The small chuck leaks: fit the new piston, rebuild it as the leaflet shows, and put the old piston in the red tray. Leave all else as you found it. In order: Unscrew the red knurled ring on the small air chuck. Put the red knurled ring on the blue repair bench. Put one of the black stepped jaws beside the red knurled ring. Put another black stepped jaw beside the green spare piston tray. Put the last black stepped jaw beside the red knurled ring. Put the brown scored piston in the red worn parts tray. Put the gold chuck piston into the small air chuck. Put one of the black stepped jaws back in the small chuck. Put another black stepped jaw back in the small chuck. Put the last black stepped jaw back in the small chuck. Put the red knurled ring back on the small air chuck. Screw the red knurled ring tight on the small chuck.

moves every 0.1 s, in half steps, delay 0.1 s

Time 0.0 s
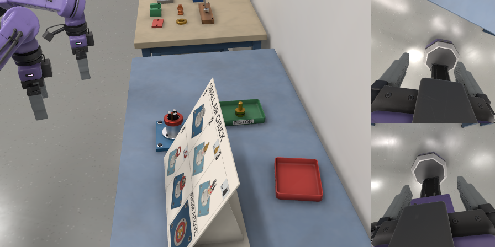C535 R402647486500600500525500403094e383610406 L411664566500600500525500403094e335614602

hold
R500496500 L500496500
R500486500e500488500 L500488500e500488500
R500472500e500472500 L500472500e500472500
R500458500e500456500 L500458500e500456500
R499446499e499448501 L499444499e499448499
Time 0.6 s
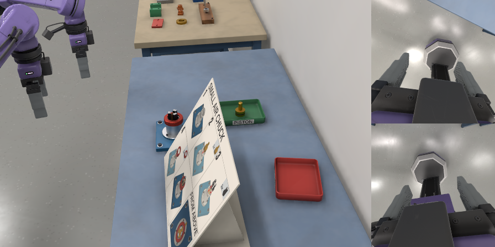C535 R402645486500600500525500403094e383609406 L411662566500600500525500403094e335612602

R499438499e497446503 L499438499e499444496
R500440500e499446501 L500440500e500446497
R500446500e499448501 L500446500e500448500
R500450500e500448500 L500448500e500450500
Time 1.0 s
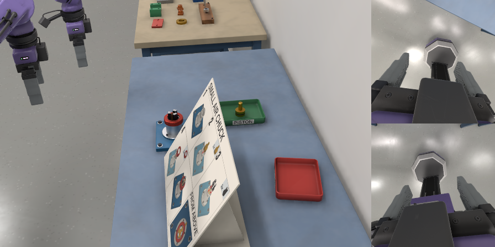C535 R401635486500600500525500403094e382599407 L411651565500600500525500403094e335603601

R500450500e500450500 L500448500e500450500
R500448500e500450500 L500448500e500448500
R500448500e500448500 L500448500e500448500
R500448500e500448500 L500450500e500448500
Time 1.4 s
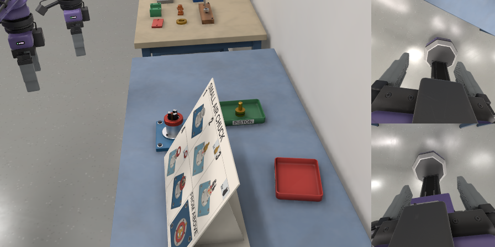C535 R402626486500600500525500403094e382590407 L411642565500600500525500403094e335594601

R500448500e500448500 L500450500e500448500
R500448500e500448500 L500450500e500448500
R500448500e500448500 L500448500e500448500
R500450500e500450500 L500450500e500448500
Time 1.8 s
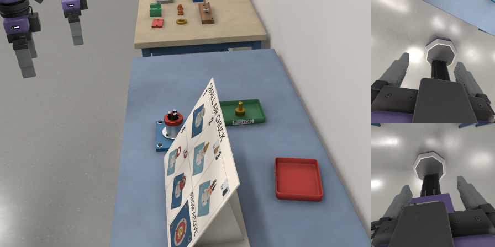C535 R402617486500600500525500403094e382581407 L411633565500600500525500403094e335584601

R500454500e501452499 L500454500e500452503
R500464500e504454496 L500462500e501454504
R500478500e504468496 L500476500e501468504
R500490500 Le500484503
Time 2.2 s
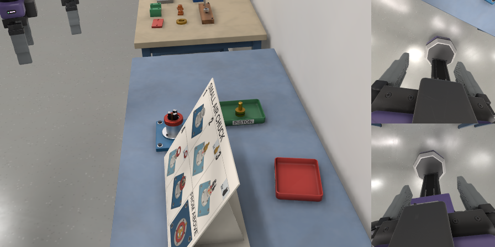C535 R402608486500600500525500403094e383572406 L411625565500600500525500403094e335576602

hold
hold
hold
hold
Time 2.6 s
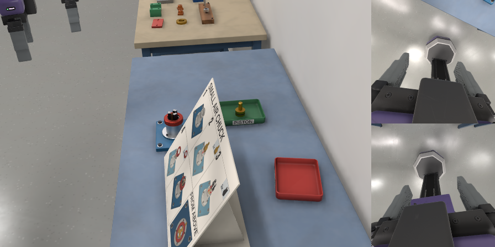C535 R402607486500600500525500403094e383570406 L411624566500600500525500403094e335574602

B503500497
B514500487
B529499473
B543498459
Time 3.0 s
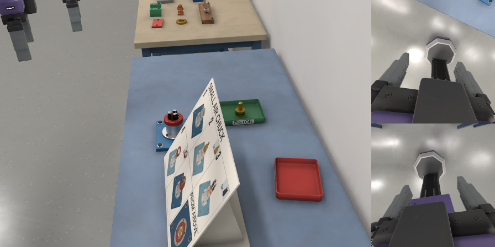C535 R403607485501600500523500403094e384570406 L414623564501600500523500403094e339574602

L517506497 B553498450
R514504497 B561497444
L504500496 B563497441
R496498496 B561497442
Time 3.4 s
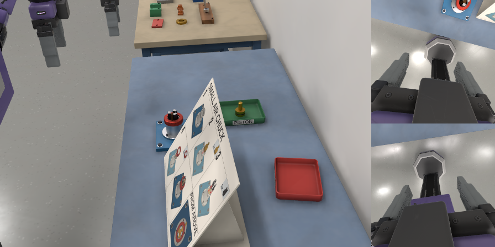C535 R425607476500600500508500400094e392570401 L447624552500600500509500400094e373574601

B553497450
R493498499 B543498459
B529499474
L492496503 B514500489
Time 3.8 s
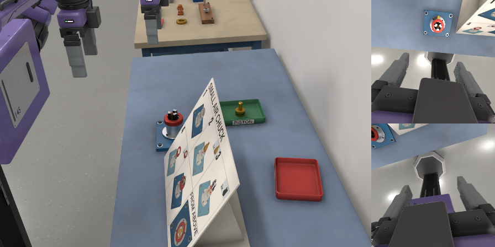C535 R442608464500600500495500400094e399570394 L475624537500600500495500400094e410574595

R490496507 L489496506
hold
hold
L503500500
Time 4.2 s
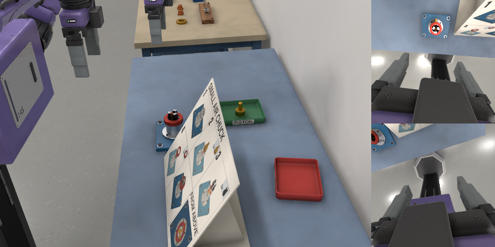C535 R442607464500600500494500400094e401570393 L476623536500600500494500400094e416574594

R507502496 L507502499
hold
hold
hold
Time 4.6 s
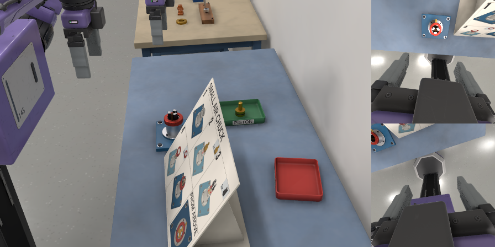C535 R443607463500600500494500400094e401570393 L477624536500600500494500400094e416574594

hold
hold
hold
hold
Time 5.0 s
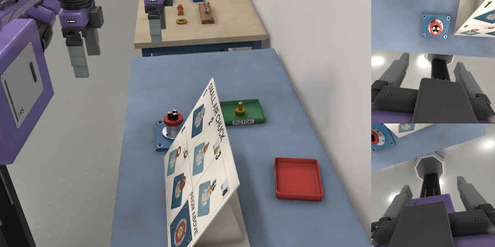C535 R443607463500600500494500400094e401570393 L476624536500600500494500400094e416574594

L500502500500504500500
L500508500500512500500
L504516499500522500500
L508524497501532501500e510506499
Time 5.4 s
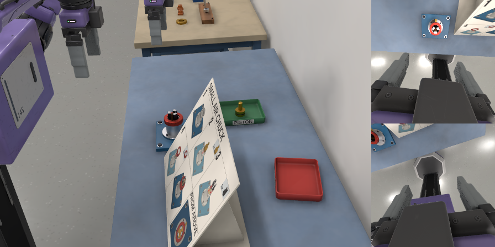C535 R443607463500600500494500400094e401570393 L476624536500600500490500401094e416574594

L513532498501542501500e511506497
L513540498501552501500e514508497
L511546497501562501500e518514501
L513552496500572500500e521518501
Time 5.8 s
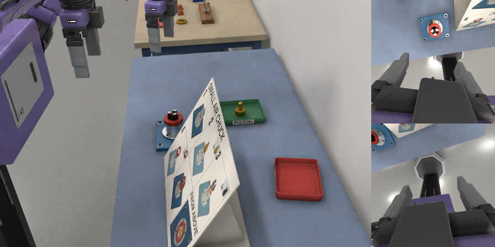C535 R443607463500600500494500400094e401570393 L478630536499600501464501407094e418575594

L514558494500580500500e523520500
L514564494501586501500e525522500
L513568493501592501500e525524500
L510570493501596501500e527526501
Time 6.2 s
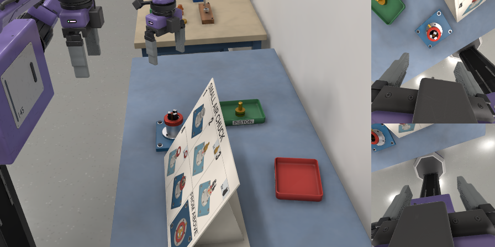C535 R443607463500600500494500400094e401570393 L481641535499600502424501435094e422579594

L510572493499600501500e524528501
L507572493499602501500e524528501
L506574491499602501500e524530501
L503572491499602501500e524530501
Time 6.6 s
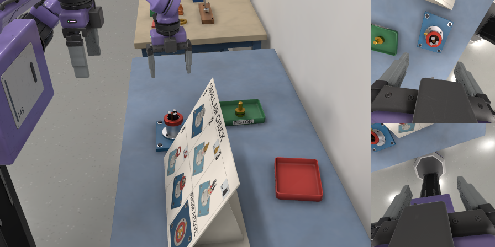C535 R443607463500600500494500400094e401570393 L482654533499600503401499490094e427584593

L501570490499600501500e523530503
L499566490497598500500e521530501
L497562489497592500500e518528501
L496558490497586500500e516526501
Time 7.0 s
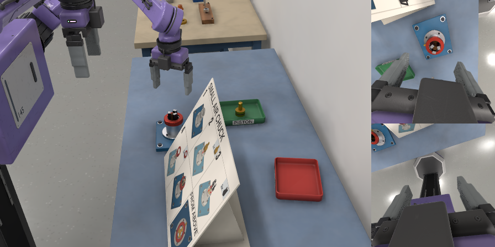C535 R443607463500600500494500400094e401570393 L483666532499600502413498549094e431589593

L494552492497578500500e514524500
L493546490497570500500e511518500
L494538492497560500500
L493532493499548499500
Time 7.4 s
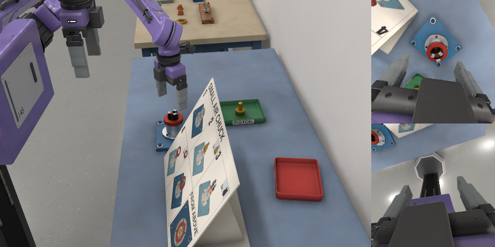C535 R443607463500600500494500400094e401570393 L482676530499600501448499586094e435594593

L496524496499536499500
L496516496499524499500
L499508499499514499500
L499504499
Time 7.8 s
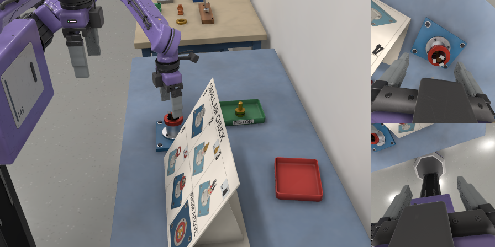C535 R443607463500600500494500400094e401570393 L481679529500600500464500593094e435596594

L500502500500502500500
hold
hold
L500506503500520500484
L500512508500542500500
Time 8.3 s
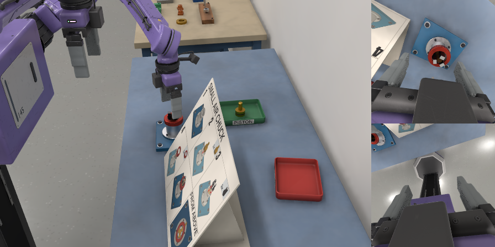C535 R443607463500600500494500400094e401570393 L481680529500600500466500594094e436597594

L502522516500574500500
L503526520500594500500
L502530521500606500500
L502532518500602500500
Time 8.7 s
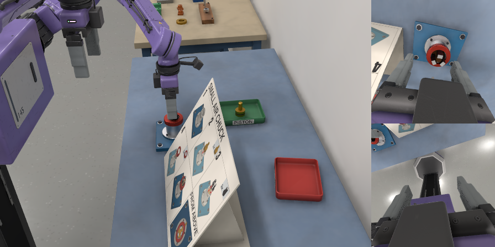C535 R443607463500600500494500400094e401570393 L481683531500600500502500600078e436601596

L502538513500574500500
L501544510500540500500e507534504
L500544506e507526501
L500536503e507522499
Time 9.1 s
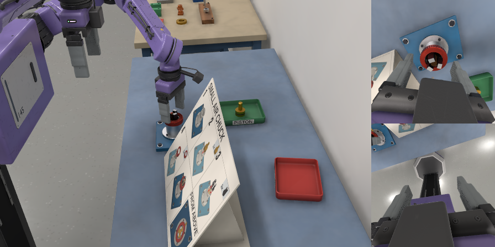C535 R443607463500600500494500400094e401570393 L481689534500600500549500587078e436607599

L500522500
hold
L500502500
hold
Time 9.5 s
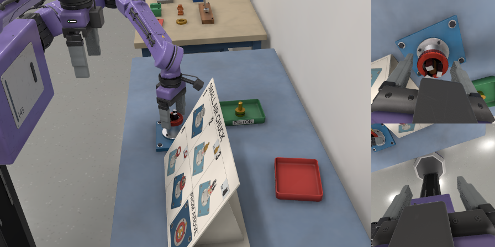C535 R443607463500600500494500400094e401570393 L482694534500600500550500587078e437609599

hold
L500500500500500500460
L500500500500500500460
L500500500500500500460
L500498500500500500490
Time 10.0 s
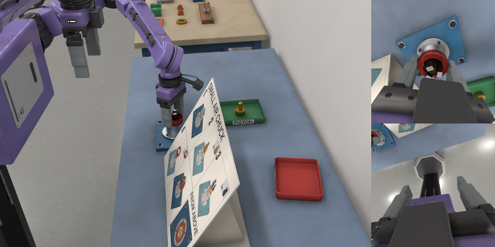C535 R443607463500600500494500400094e401570393 L482694534500600500550500587058e437610599

L500498500500486500490
L500498500500462500490
L500498500500428500500
L500498500500392500500e501478490
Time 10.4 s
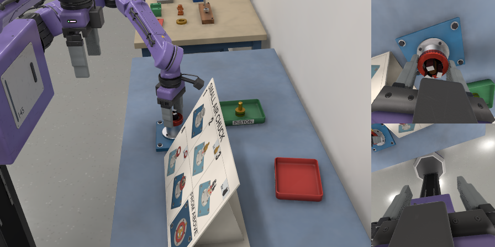C535 R443607463500600500494500400094e401570393 L482694534500600500539500592058e437609598

L500498500500368500500
L500498500500358500500
L500498500500358500500e500464480
L500498500500358500500
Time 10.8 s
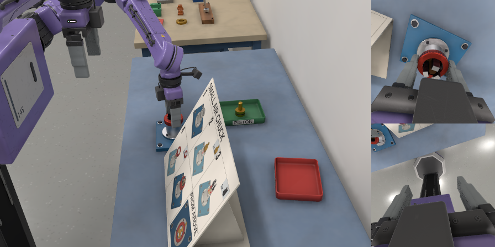C535 R443607463500600500494500400094e401570393 L482694534500600500463500593058e437604596

L500498500499358501500
L500498500499358501500e500462475
L500498500500358500500
L500498500500358500500e500462469
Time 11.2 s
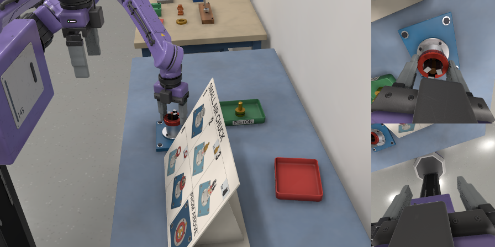C535 R443607463500600500494500400094e401570393 L482694534500600500402500522058e437595591

L500498500500358500500
L500500500500358500500
L500500500499358501500e497456452
L500500500499358501500
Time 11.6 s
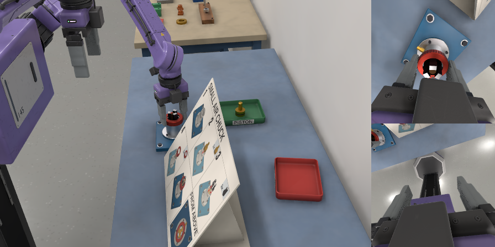C535 R443607463500600500494500400094e401570393 L482694534501600500414500448058e437590585

L500500500500358503500e495460445
L499500499500356503500
L499500499499356501500e492464439
L499500499499358501500
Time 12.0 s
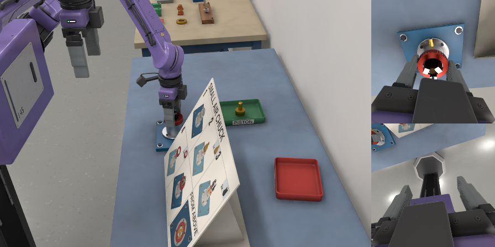C535 R443607463500600500494500400094e401570393 L482694534501600500485500401058e436582575

L499500499499358501500
L499500499500358500500e491476435
L499500499500370500500
L499500499500394500500
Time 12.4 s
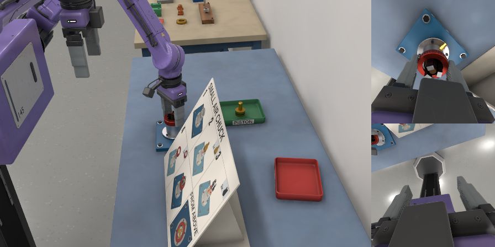C535 R443607463500600500494500400094e401570393 L482694534500600500566500425058e434576563

L499500499500428500500
L499500499500462500500
hold
hold
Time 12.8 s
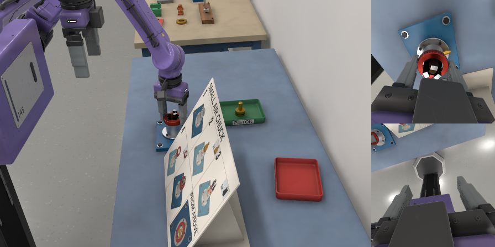C535 R443607463500600500494500400094e401570393 L482694534500600500591500458058e433574556

hold
L499500499500502500514
hold
hold
hold
